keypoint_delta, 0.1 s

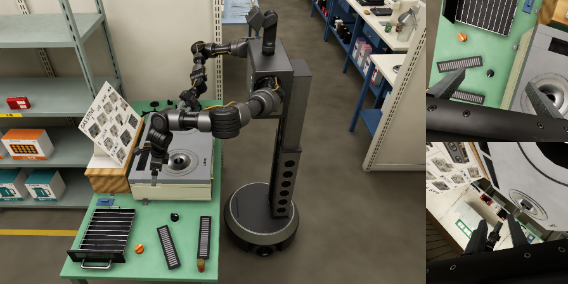R -211 966 1369, -49 32 -81, 60 80 -5, 36. L -279 953 912, -24 97 0, 0 0 100, 110. Base. Camera 2120, -2 65 76, 100 4 0

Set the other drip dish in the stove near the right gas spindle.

R523509537470492526477480500 L500500500
